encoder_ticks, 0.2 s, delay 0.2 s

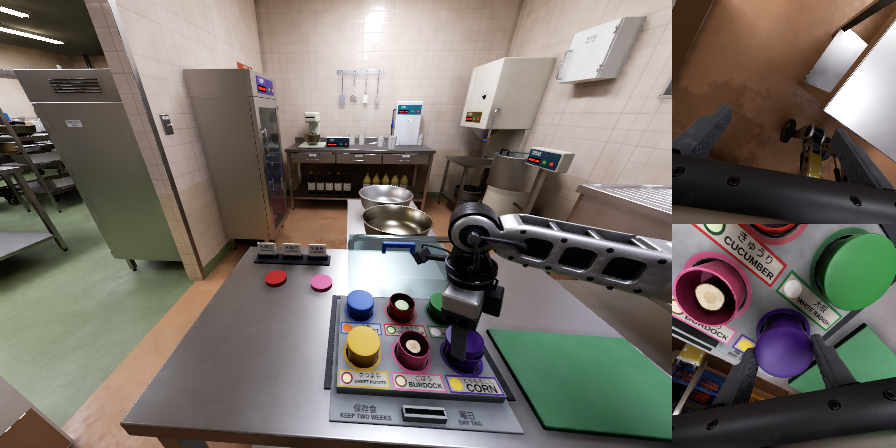R joints 86 55 -85 114 -89 102 13, 378 -247 75, -12 -13 -98, 71 -70 0, 58. L joints 111 94 -79 118 -81 113 41, 307 428 219, 14 4 -99, 26 -96 -1, 110. Torso joints 375. Base. Camera 131 -6 428, 89 -6 -45, -7 -100 0
3030,2678,1079,3344,1035,3212,2197,58,3309,3113,1153,3392,1124,3331,2511,110,375,0,0,2048

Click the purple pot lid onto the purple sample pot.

3027,2688,1079,3353,1032,3210,2195,51,3309,3113,1153,3391,1124,3331,2511,110,375,0,0,2048
